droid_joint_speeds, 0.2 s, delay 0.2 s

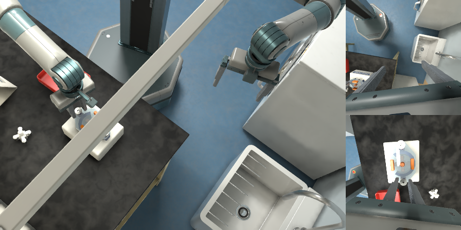R joints 87 9 -94 75 -92 85 7, 668 18 133, 0 0 -100, 86 -51 0, 33. L joints 113 74 -95 107 -79 104 -146, 503 489 335, 1 0 -100, 0 100 0, 128. Torso joints 757. Camera 1070 331 1282, -40 0 -92, -30 94 13

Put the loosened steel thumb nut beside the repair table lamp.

[-0.02, 0.01, 0.04, 0.00, -0.01, 0.02, 2.02, 0.74, 0.00, 0.00, 0.00, 0.00, 0.00, 0.00, 0.00, 0.00, 0.000]
